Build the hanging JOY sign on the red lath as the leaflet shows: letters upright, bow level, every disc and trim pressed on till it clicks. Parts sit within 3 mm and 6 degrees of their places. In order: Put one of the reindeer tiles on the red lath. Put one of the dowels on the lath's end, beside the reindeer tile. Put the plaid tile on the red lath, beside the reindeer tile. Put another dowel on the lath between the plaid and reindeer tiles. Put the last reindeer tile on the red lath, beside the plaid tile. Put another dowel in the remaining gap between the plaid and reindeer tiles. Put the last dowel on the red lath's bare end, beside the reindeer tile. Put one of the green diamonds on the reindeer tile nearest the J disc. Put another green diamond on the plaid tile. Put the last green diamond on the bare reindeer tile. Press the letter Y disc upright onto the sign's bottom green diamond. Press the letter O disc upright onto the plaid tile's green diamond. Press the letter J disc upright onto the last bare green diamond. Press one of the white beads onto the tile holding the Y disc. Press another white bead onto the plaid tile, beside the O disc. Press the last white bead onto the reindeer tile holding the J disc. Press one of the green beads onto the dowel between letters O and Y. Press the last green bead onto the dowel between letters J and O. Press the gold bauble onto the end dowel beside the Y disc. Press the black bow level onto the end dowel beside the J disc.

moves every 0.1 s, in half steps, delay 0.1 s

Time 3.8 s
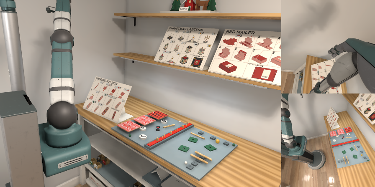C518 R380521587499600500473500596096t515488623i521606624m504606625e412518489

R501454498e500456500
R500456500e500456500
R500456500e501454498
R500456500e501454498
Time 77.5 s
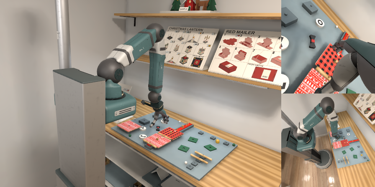C518 R529652559491599491563513577096t515470613i521621614m504622615e512508532

R402500563495468504500t500502501
R399500564496468502500t500501501i500499501m500499501
R400502562496468502500t500500501i500499500m500499500
R400504562496470502500t500501501i500496502m500498501
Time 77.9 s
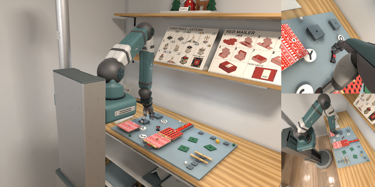C518 R510652571492599485543517589096t515473614i521620615m504621616e498508540

R402510561496470502500t500509504i500492503m500496501
R402518561496470502500t500501500i500501500m500501500
R424520547497478500500t500498499i500504498
R460510523m500503499
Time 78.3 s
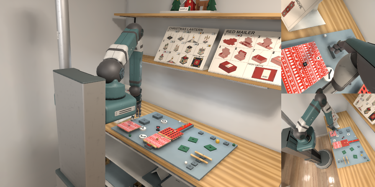C518 R491654583495598480524520595096t515477616i521617617m504619617e485512547

R487502505
hold
R497500500500500500500
hold
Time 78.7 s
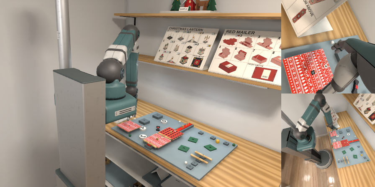C518 R488655585495598480522520596096t515473615i521620615m504621616e484512547

R500500500
R501508498
R502526501
R499536504
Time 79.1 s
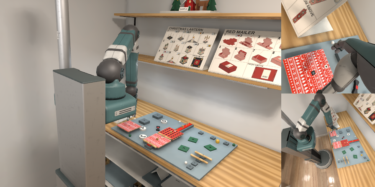C518 R488656585495598480521520596096t515473615i521620615m504621616e484514548

R499534502
R498530499
R500530497
R497522498500498500500
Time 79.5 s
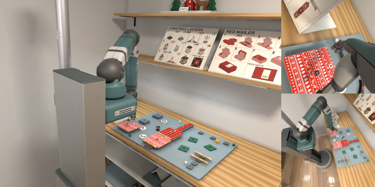C518 R488663585495598480521521595096t515473615i521620615m504621616e485520551

R492512494
R485502494500496500500
R481500496500496500500
R474500499500494500500
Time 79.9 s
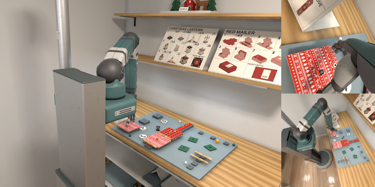C518 R486666584496598480519521596096t515473615i521620615m504621616e483521551

R468500497500492500500
R469500495500492500500
R475498494500494500500
R482500495500496500500
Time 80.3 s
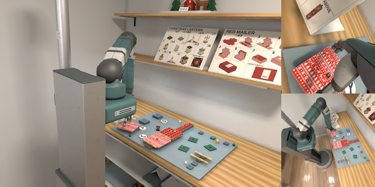C518 R480666584497598480515521597096t515473615i521620615m504621616e479521552

R483500496500496500500
R485500494500496500500
R485500494
R487500494500498500500
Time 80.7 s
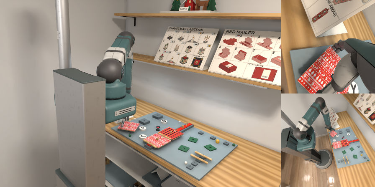C518 R477666582497598479512521597096t515473615i521620615m504621616e477521552

hold
R499494502
R501488508
R501472508
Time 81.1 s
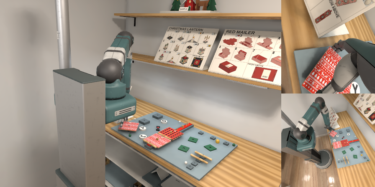C518 R476665582497598479511521597096t515473615i521620615m504621616e476520552

R501452506
R518458495514502498500
R548488487535508492500
R553510483537510492500
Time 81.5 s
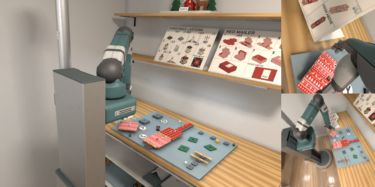C518 R478658583499599486513514598096t515473615i521620615m504621616e479515550

R533512491522506496500
hold
hold
hold
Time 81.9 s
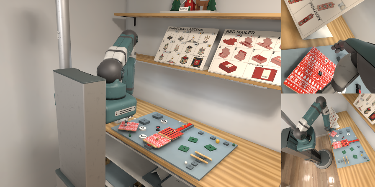C518 R484659582501600500517500599096t515473615i521620615m504621616e482519551

hold
hold
R501500498
R501500498500500500500
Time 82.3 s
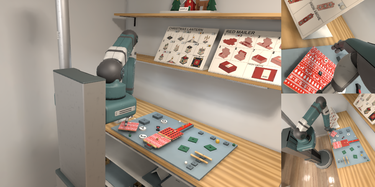C518 R484659582501600500517500599096t515473615i521620615m504621616e482519551

hold
hold
R486522500500496500500
R474542502500492500500
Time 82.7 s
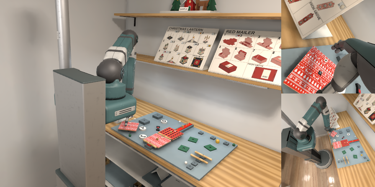C518 R484660582501600500517500599096t515473615i521620615m504621616e482520551

R479544502
R491532503
R497526500
R500524497
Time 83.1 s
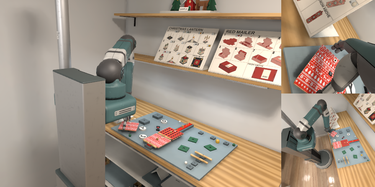C518 R481668582501600500513500599096t515473615i521620615m504621616e480528554

R500516500
R500506500
hold
hold
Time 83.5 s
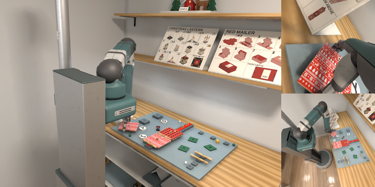C518 R481671582501600500513500599096t515473614i521620615m504621616e480530555

hold
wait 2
R499500502
hold
hold
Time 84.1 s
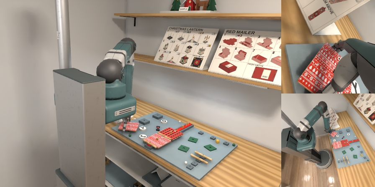C518 R481671582501600500513500599096t515473614i521620615m504621616e480530555

hold
Rt500505503i500496503m500495503
hold
Rt500503502i500495503m500495503
Rt500500499i500499501m500501500
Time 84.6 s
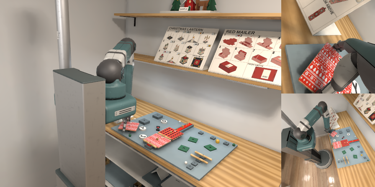C518 R481671582501600500513500599096t515475616i521618617m504616619e480530555

Rt500505502i500496502m500500499
Rt500510504i500493503m500498500
Rt500511505i500492503
R501498498t500511505i500491504m500496502
Rt501511504
Ri499490504m500497501
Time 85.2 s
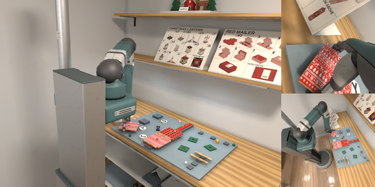C518 R481670582501600500513500599096t515479618i522616618m504614620e480530554

hold
hold
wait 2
R500492500
R500484500
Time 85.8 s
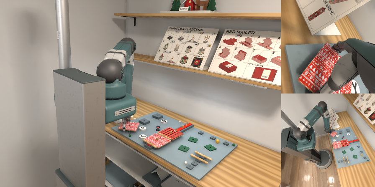C518 R481670582501600500513500599096t516480618i521616618m504613620e480529554

R502472501
R509464501500502500500
R548462504500512500500
R592466508500522500500t499509503
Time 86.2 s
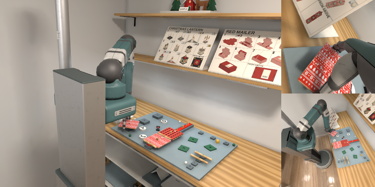C518 R482664582501600500515500599096t516480618i521616618m504613620e482523552

R618476509500526500500
R625484509500528500500
R628488509501526498500
R628490509501526498500
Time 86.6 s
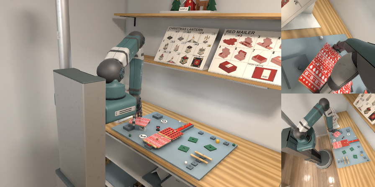C518 R505660585501600500533500594096t515480618i521616618m504613620e497520547

R629494507500524497500
R629496507498524499500
R629498507501522498500
R629498507501520498500
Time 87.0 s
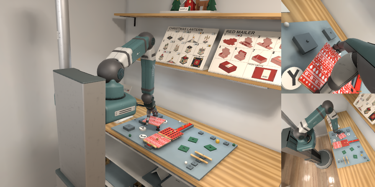C518 R531659587501600499549500587096t515480618i521616618m504613620e510521541

R629500507501520498500
R629500507501518498500
R626502508501518498500t499508503m500497501
R622506507501516498500
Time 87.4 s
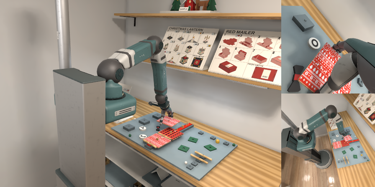C518 R557659589502600499561499580096t515480618i521616618m504613620e520527536

R604516504500512497500
R581524503500508497500
R546520500
R517508500501502498500
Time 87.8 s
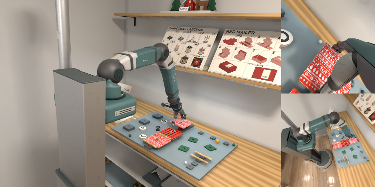C518 R576663590502600499567499574096t514479618i521616618m504613620e526536533

hold
hold
hold
hold
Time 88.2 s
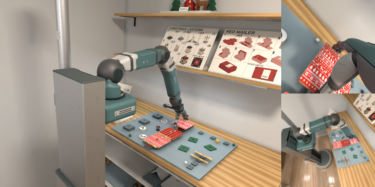C518 R577663590503600499567499574096t514479618i521616618m504613620e526536533

R498500499
R497500500500502500500
R499504502
R500508500499500502500t501508503
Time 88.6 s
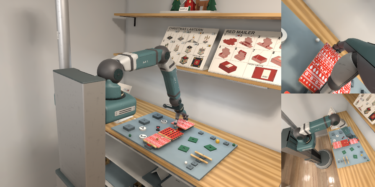C518 R577663590503600500567499574096t514479618i521616618m504613620e526537533

R500510500
R500510500500500500500
R500512500
R500510500
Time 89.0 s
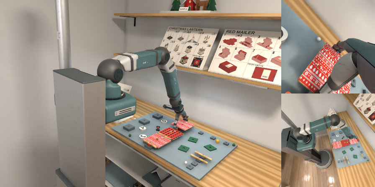C518 R577665591502600499567499574096t515479618i521616618m504613620e526539533

R500506500
hold
hold
hold
